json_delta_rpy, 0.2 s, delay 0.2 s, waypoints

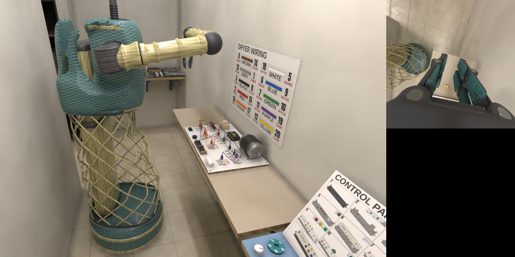R 443 420 1202, -4 17 -98, 97 24 0, 26. Base. Camera 441 -1426 1589, 3 89 -45, 100 -2 3

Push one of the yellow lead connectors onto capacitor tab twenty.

{"arm": {"position": {"x": -56.2, "y": 44.3, "z": -47.2}, "rotation": {"roll": -7.3, "pitch": -1.6, "yaw": -3.1}}, "base": {"forward": 0.2, "left": 0.0, "turn_left": 0.0}}
